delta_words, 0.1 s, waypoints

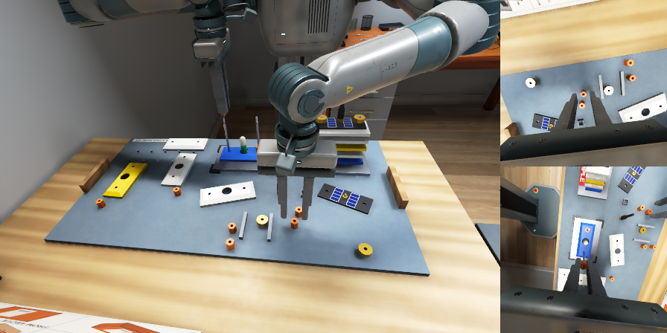R -94 298 601, -1 100 0, -15 0 -99, 15. L 54 422 348, 0 100 -1, -99 0 16, 31. Base. Camera 1344, -6 64 76, 100 9 0

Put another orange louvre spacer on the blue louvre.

R left 3 down 4 near 2 tipaway 0 close 6 L right 1 down 20 away 1 cw 1 B500500500
